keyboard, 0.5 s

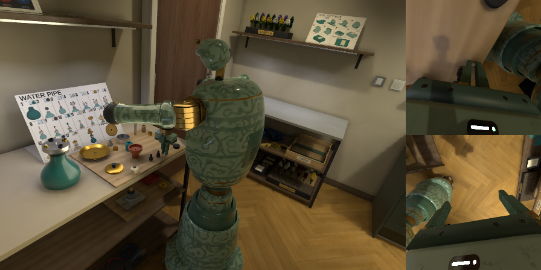R 327 542 1560, 0 100 0, 54 0 84, 110. L -123 679 1105, 0 100 0, 92 0 -39, 10. Base. Camera 716, 6 44 89, 99 -13 0

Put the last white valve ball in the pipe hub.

L> a45 r64 s28 e1 x10
